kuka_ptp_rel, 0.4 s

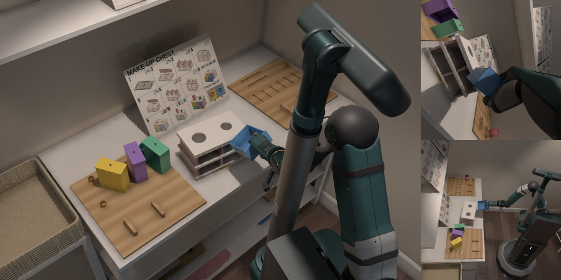R joints -83 30 129 -47 -30, 133 563 973, 37 51 -78, -30 86 42, 2, tips 17 40 122, 23 59 121, 3 56 115. Torso joints 653. Base. Camera -408 -196 1980, 29 62 -73, 91 -42 0

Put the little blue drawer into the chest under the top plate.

PTP_REL {A1 0.53, A2 18.10, A3 0.74, A4 -31.98, A5 17.11}
GRIP(0.0)
